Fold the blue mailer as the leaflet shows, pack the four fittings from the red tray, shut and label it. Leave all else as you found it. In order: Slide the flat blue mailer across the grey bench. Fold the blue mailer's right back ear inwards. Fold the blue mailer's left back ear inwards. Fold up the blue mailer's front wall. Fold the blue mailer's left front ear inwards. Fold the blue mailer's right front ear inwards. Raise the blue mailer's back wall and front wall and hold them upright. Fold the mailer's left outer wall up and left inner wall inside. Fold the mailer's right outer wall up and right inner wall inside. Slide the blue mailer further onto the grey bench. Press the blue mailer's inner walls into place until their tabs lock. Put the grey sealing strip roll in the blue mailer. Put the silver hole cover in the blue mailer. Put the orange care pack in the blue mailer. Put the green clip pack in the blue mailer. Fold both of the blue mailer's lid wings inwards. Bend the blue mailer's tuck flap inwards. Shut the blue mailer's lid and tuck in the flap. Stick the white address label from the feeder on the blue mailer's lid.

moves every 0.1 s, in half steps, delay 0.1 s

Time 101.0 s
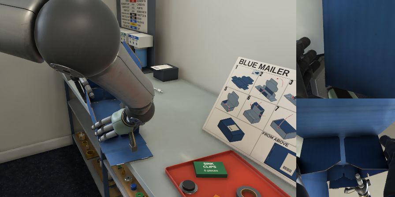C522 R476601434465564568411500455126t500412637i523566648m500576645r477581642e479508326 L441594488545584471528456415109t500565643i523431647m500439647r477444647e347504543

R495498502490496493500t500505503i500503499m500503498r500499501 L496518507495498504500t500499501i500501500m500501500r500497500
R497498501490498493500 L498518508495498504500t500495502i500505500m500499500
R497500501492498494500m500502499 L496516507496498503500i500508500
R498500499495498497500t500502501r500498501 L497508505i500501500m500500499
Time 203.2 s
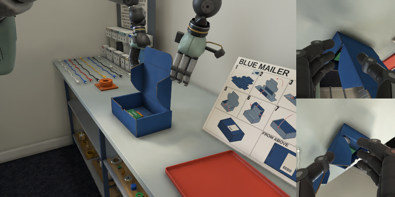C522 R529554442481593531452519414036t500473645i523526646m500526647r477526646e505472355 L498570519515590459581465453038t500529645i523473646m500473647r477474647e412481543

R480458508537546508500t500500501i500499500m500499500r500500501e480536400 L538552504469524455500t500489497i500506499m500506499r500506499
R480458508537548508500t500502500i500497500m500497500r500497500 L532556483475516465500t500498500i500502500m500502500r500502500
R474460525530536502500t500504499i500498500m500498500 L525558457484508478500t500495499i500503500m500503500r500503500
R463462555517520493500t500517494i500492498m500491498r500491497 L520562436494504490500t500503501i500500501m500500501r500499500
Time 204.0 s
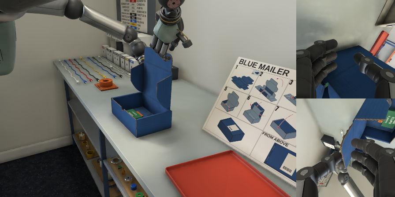C522 R517537460505574567423545455016t500483643i523519646m500517646r477518646e503479338 L511595504533567433551428453029t500524645i523477647m500477647r477477646e416508541

R448516579501500498500e518498583 L499514468
R465528567m500504501e514508573 L498504486
R480536555
R495542545i500501500
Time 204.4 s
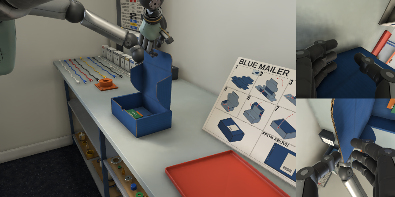C522 R507540477507574567424547455019t500481644i523518646m500519646r477518647e506477355 L512599497534567434551428454030t500524645i523477647m500477647r477477646e417511540

R500534530i500497500m500496500r500496500
R499516511i500495500r500495500
Rm500495500r500495500
Ri500495500m500495500r500495500
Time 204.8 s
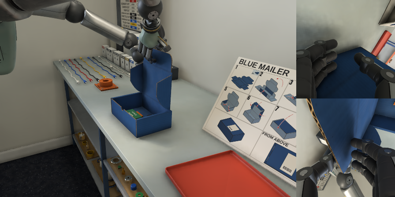C522 R507547485507574566424547456019t500480645i523516647m500517647r477516647e508481363 L512599497534567434551428454030t500524645i523477647m500477647r477477646e417511540

Ri500495500m500495500r500495500
Ri500494500m500495500r500494500
Ri500494500m500495500r500494500
Ri500499499m500495500r500494499
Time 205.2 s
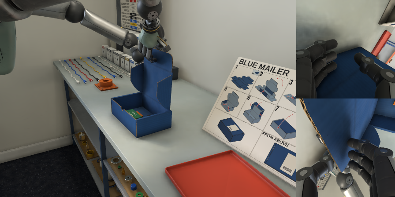C522 R507546484507574567424547456014t500480645i523512647m500511647r477510647e508481363 L512599497534567434551428454030t500524645i523477647m500477647r477477646e417511540

R498498499m500495500r500495500 L496498498
Rt500505499i500495498m500498499r500498499
Rt500515494i500489496m500494496r500493496
Rt500525488i500484494m500489494r500489494
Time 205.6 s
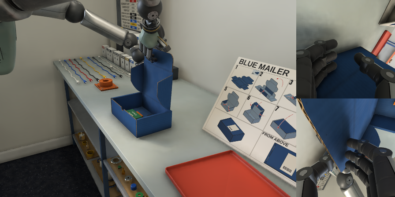C522 R507546484507574567424547456009t500480645i523511647m500506647r477505647e508481363 L512599497534567434551428454030t500524645i523477647m500477647r477477646e417511540

Rt500526487i500482492m500489494r500488494
Ri500481492m500488495
Rr500491496
hold
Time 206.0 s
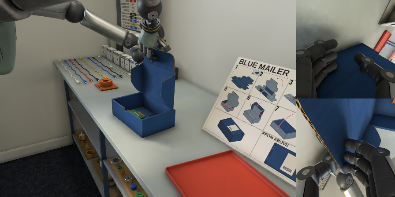C522 R506547484506574567423546455000t500486643i523507646m500503644r477500643e508481363 L512599497534567434551428454030t500524645i523477647m500477647r477477646e417511540

hold
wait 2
R501496498
hold
hold
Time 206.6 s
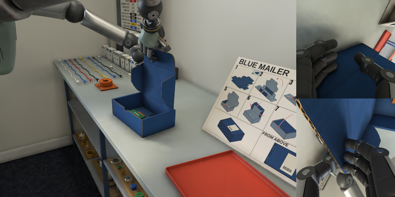C522 R507546484506575566423546455000t500486643i523507647m500503645r477499644e508481363 L512599497534567434551428454030t500524645i523477647m500477647r477477646e417511540

hold
R480504490510500480500
R465510480522500462500
R461518475525500457500
R465528480524500458500
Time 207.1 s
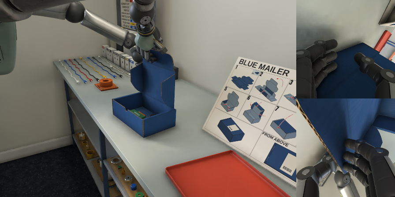C522 R504547483516567572431560459000t500486643i523507647m500503645r477499643e508483359 L512599498534567434551428454030t500524645i523477647m500477647r477477646e417511540

R472536488524500458500e499570475
R478542491520500461500
R481546493518500464500e494602481
R486548497517500466500t500523489i500489494m500492496e487622486
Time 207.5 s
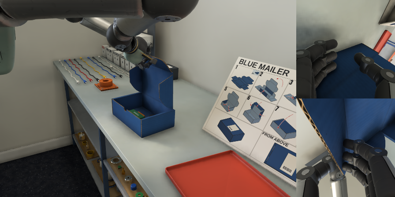C522 R498551479533545583453584473000t500485643i523503645m500501644r477498643e508496352 L512599497534567434551428453030t500524645i523477647m500477647r477477647e417511539

R492546498517500468500i500492496r500490495e478630495
R498548499518500464500t500522489i500494496r500487493e469630507
R502544501520502465500i500496497m500491495r500485491
R500530500514502478500
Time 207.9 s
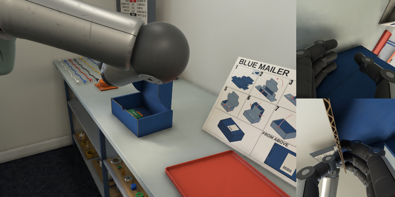C522 R497559479541524588476596485000t500486643i523499643m500501644r477503645e504522350 L512599497534567434551428453030t500524645i523477647m500477647r477477647e417511540

R498516499504502493500t500516493i500499499m500494496r500487493
R498504499497502505500t500505498i500499500m500498499r500495498 Lr500500501
R497498496494500511500t500499500i500500501m500501500r500499500
R496494495494500511500i500501500r500500499
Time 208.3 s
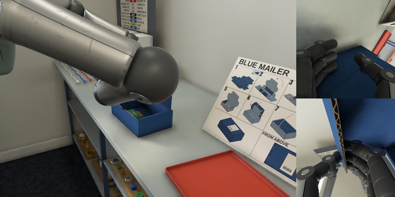C522 R498561479544516588484598490000t500485643i523499643m500501644r477504646e502528352 L512599497534567434551428453030t500524645i523477647m500477647r477477647e417511540

R495488493494500512500t500500499m500501500r500500499 Lr500501500
R487474477492500516500i500502500m500502500r500501500
R481464463491500518500t500498499i500504500m500504500r500504500e510438463
R477460466488502519500t500492501i500512502m500511501r500510501e514422473 Lr500501499
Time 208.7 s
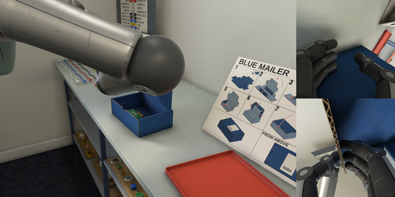C522 R496558477542525587475596485003t500482643i523500643m500503644r477504645e503522348 L512599497534567433551428454030t500524645i523477647m500477647r477477647e417511540

R475462474485502519500t500486502i500518503m500518502r500517501e515414485 Lr500500499
R476466481485504519500t500483501i500522503m500519502r500518501
R480472492485504519500t500489501i500517502m500515501r500514501
R481476502485506517500t500495500
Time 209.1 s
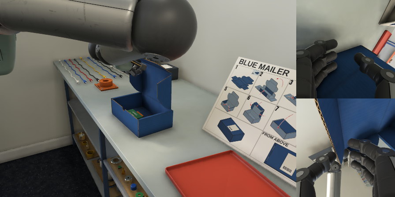C522 R491551471539539583461589477029t500471645i523516646m500518646r477519646e506506344 L512599497534567434551428454030t500524645i523477647m500477647r477478646e417511540

R483476507483506516500t500500501
R486478509483506516500t500502500i500502500
R486478509483508516500t500503500
R477470515475510526500t500503500e487402595
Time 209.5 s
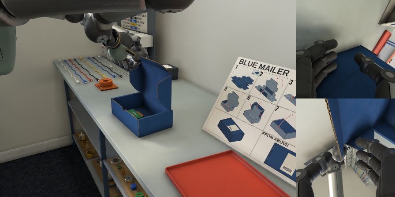C522 R488546471537552577450581469042t500467645i523526647m500526646r477526647e508489357 L512599497534567434551428454030t500524645i523477647m500477647r477477646e417511540

R468460519466514534500t500503500
R473466513474514525500t500503500
R485486503487506511500
hold
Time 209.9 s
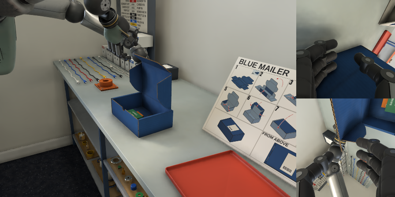C522 R483540474532571562433563461039t500470645i523527647m500527646r477527647e505470374 L511599497534567433551428454030t500524645i523477647m500477647r477477646e417511540

hold
hold
hold
hold
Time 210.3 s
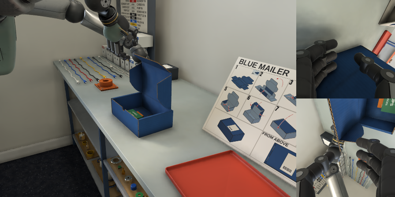C522 R483540474530573561432561460038t500471645i523527647m500527646r477527647e504469374 L512599497534567434551428454030t500524645i523477647m500477647r477477646e417511540

R494500499
hold
hold
R523498516481502519500t500499500i500501500m500501500r500501500 L504498484500498500500
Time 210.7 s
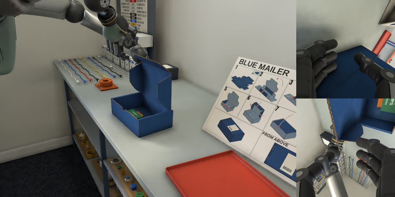C522 R482540474530573561432561460038t500471645i523527647m500527646r477527647e504469375 L512599497534567434551428454030t500524645i523477647m500477647r477477646e417511540

R545496535462504539500t500496500i500505500m500505500r500505500 L507498474500496500500
R550496542455502547500t500495500i500505500e488490553 L506500480500496500500
R546498542458502546500m500504500e475472575
R542496536463502541500e461460588
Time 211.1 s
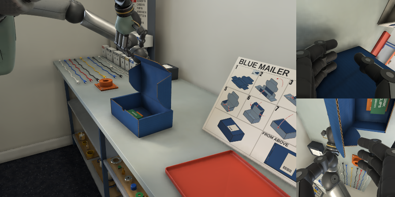C522 R490540480512590542420533450044t500469645i523530647m500530646r477530647e503468381 L513599494535567434552428455030t500524645i523477647m500477647r477477646e417512539

R536496530468502535500e449462598
R532500526470502532500e441478609
R527514521476502524500e447506606
R516532513485502517500
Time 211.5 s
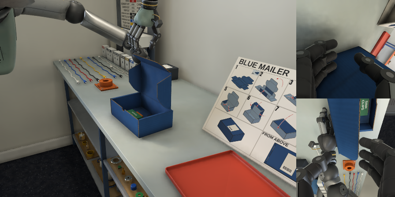C522 R498540487484597516415495447047t500467645i523532647m500532646r477532647e492460402 L513599494535567434552428455030t500524645i523477647m500477647r477477646e417512539

R490544493495500504500
R463548472505500491500
R438546454510500480500
R425544450516500474500i500501500
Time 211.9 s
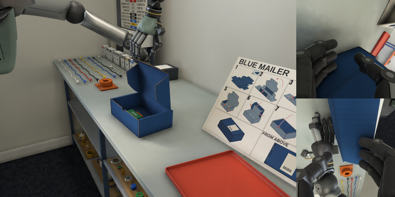C522 R497549487480597511415488448047t500467645i523531646m500532646r477532647e492465406 L513599494535566434552428455030t500524645i523477647m500477647r477477646e417512539

R422546455519500472500
R428552460520500470500
R440556464518500469500i500503501
R452556471520500470500
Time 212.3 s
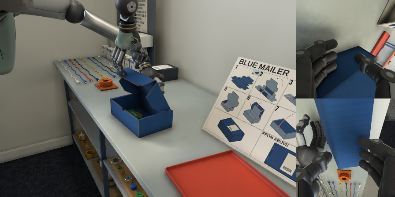C522 R481560477501597523415514448048t500467645i523530646m500532646r477532647e500468393 L513599494535567434552428455030t500524645i523477647m500477647r477477646e417512539

R463554476520500470500i500503501
R472548481521498468500
R487536491521498468500
R505524503521498473500
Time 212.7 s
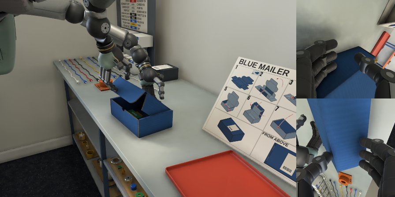C522 R473572473523590537422540452048t500467645i523533647m500532646r477532647e499473398 L513599494535567434552428455030t500524645i523477647m500477647r477477646e417512539

R527516514513500484500
R536512518 L499498497
R526506511501500498500i500498500
R508502502i500497500
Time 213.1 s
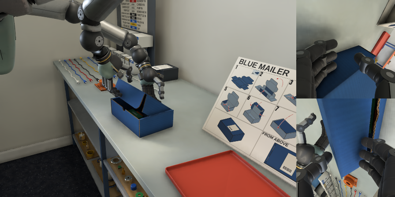C522 R478576475534582545428554457048t500467645i523535647m500532646r477532647e499477401 L513599494535567434552428455030t500524645i523477647m500477647r477477646e417512539

Ri500496500
hold
R500502500499498502500i500495499
R504518502493496510500
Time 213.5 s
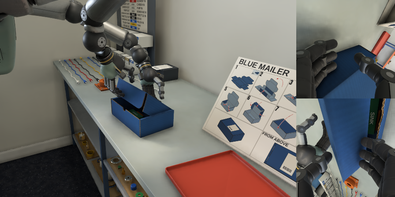C522 R479577476535582545428554456048t500467645i523534647m500532646r477532647e499478401 L513599494535567434552428455030t500524645i523477647m500477647r477477646e417512539

R504532500488494519500
R500536496488496519500i500497500
R493532492491498513500 Lr500500501
R492518494i500496500
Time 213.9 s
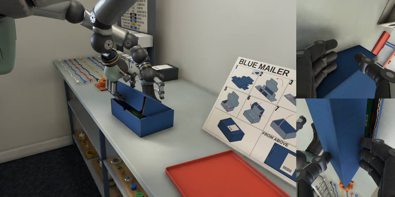C522 R479582476524588540424543451049t500465645i523533646m500532646r477532647e501481398 L513599494535567434552428455030t500524645i523477647m500477647r477477646e417512539

R496506495498500504500
R499502497t500502500 Lr500501500
Rt500502500i500497500r500499500
R497502496497500501500t500506499i500496499m500497500r500496499
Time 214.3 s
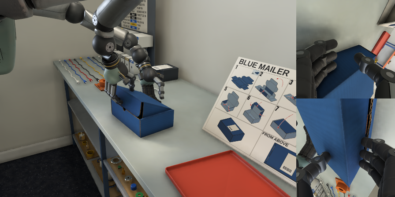C522 R478585475521590538423539450050t500464645i523534647m500532646r477532647e502483397 L513599494535567434552428455030t500524645i523477647m500477647r477477647e417512539

R489504494484504505500
R482508491472506510500 Lr500501499
R482510491472504519500
R487512491475502527500t500506500i500498500m500498500r500498500
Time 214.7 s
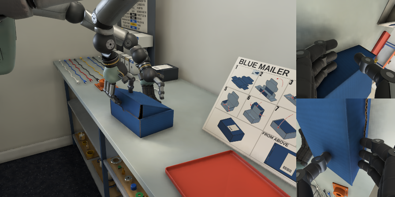C522 R476586474519594527421531448047t500466645i523532646m500531647r477529646e500482402 L513599494535567434552428455030t500524645i523477647m500477647r477477647e417512539

R492510494477500531500i500498500m500498500r500497500e500512504 Lr500499500
R496510495480500530500t500506499i500498500m500497499r500497500e499512506
R497512496480500530500t500507499i500497500m500496500r500497500
R499510497483500527500t500508499i500496500m500496500r500497500
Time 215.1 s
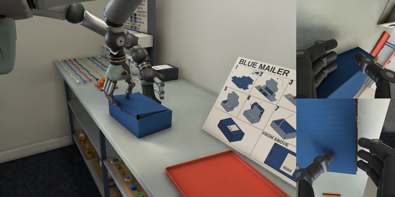C522 R474588473498599510416504445042t500469645i523530646m500529646r477527646e499485404 L513599494535567434552428455030t500524645i523477647m500477647r477477646e417512539

R499504497492500516500t500498501i500499501m500501501r500502501
R499500497497500505500
Rt500494501r500503500
R499500497500500500500i500501500m500501500
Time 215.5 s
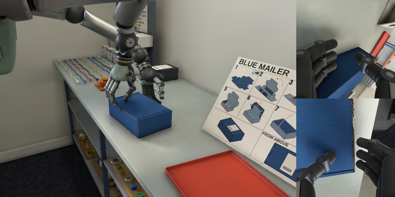C522 R473590473485599502417488445037t500473644i523528647m500527647r477527647e499487405 L513599494535567434552428455030t500524645i523477647m500477647r477477646e417512539

Rt500495502
hold
Rt500496501
R502498496
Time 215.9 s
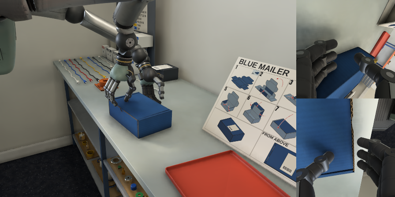C522 R473590472485599502417488445041t500470645i523528647m500528647r477528646e499487406 L513599494535567434552428455030t500524645i523477647m500477647r477477646e417512539

R505498496
Rt500499500
Rt500501500
hold
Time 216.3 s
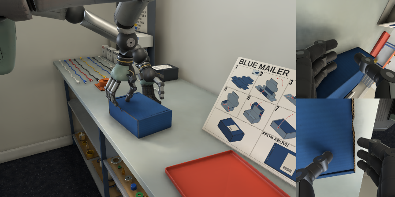C522 R474590472485599502417488445042t500469645i523529647m500528647r477528646e499487405 L513599494535567434552428455030t500524645i523477647m500477647r477477646e417512539

Rt500502499
hold
hold
R500498496
L499496497
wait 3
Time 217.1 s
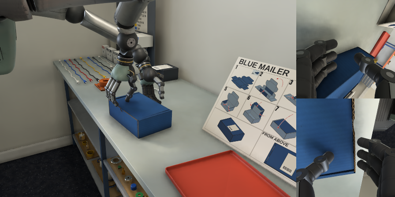C522 R474589472485599502417488445041t500470645i523529647m500528647r477528646e499487405 L513599494535567434552428455030t500524645i523477647m500477647r477477646e417512539

R498454495t500503500i500496500m500496500r500497500 L480482535500496500500
R503416486t500506500i500493500m500494500r500493500 L464464569500490500500
R530428464503500499500t500510500i500495500r500490500 L459442578
R563464440505500498500t500504500i500495500m500494500r500495500 L465430567
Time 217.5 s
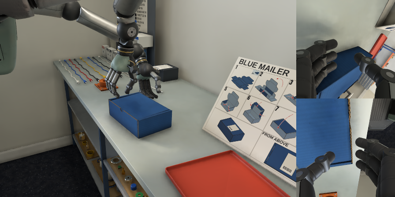C522 R476578470485599503417489445034t500473645i523524647m500524647r477524646e499482402 L508594504538567436554428457030t500524645i523477647m500477647r477477646e411509544

R583478431505500498500t500504500i500495500m500495500r500496500 L474424563
R587480428505500498500i500498500m500498500r500499500 L476428560503496504500t500499500i500503499m500503499r500501500
R585480432506500497500t500511496i500494498m500495498r500494498e513478419 L472444553503474520500t500498499i500502499m500502499
R580478433506500497500t500502500i500498500m500498500r500499500e508482423 L470462541503450538500t500492498i500505499m500505499r500504499
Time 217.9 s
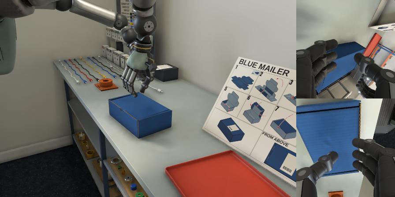C522 R494573456487599507417493445024t500478645i523520647m500520647r477519646e505477383 L502578519539568439558430459028t500524645i523478647m500478647r477477646e401499550

R580476433506500497500t500504499i500497499m500497499r500498500e506490424 L470470536503436547500t500498500i500501500m500501500r500502500
R581478431506500497500t500509497i500494498m500494498r500495499e501492428 L474472534504432549500t500495499i500502500m500503500r500503500
R582480432506500497500t500498501i500501500m500500501r500501500e497492436 L478474534505432552500t500502501i500499500m500500501r500500501
R581482436505500496500i500502501m500502501r500502501 L481476537504430549500
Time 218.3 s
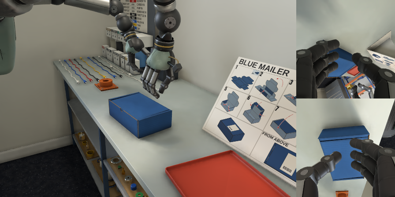C522 R511569442489599513417498444011t500486642i523515645m500515645r477515645e506474365 L496572528537583459590457495021t500520644i523481646m500481646r477480646e394492552

R548488460 L489484539500424538500t500502501m500499500
L498494544498420526500
R497498501500500500500t500499501 L499500549494418520500
L501500550495414518500e513500496
